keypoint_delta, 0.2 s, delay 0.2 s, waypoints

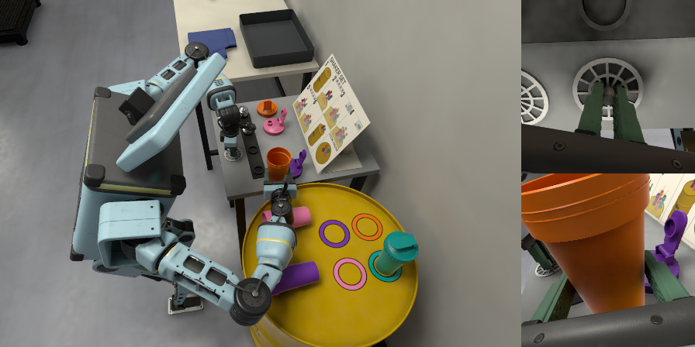R 69 971 727, -4 21 98, 100 0 4, 71. L -108 1061 898, 1 100 0, -5 0 -100, 12. Base. Camera 1078, 1 80 60, 100 -1 0

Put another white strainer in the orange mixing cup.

R500499501509501499490501499 L517440485500499512499499487 B500500500
